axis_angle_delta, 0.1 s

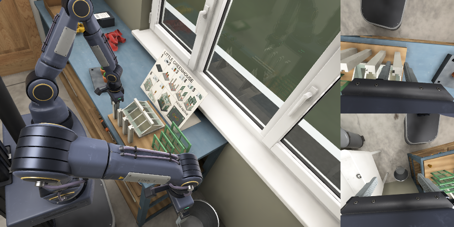R 361 -392 1106, 0 0 -100, 0 100 0, 110. L 359 238 892, 0 0 -100, -16 99 0, 36. Base. Camera 141 -576 1845, 38 53 -76, 90 -42 16

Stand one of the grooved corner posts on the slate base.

right position: 0.0 0.0 0.0
left position: 0.0 0.0 0.0; gripper: 1.1
base: 0.0 0.0 0.0
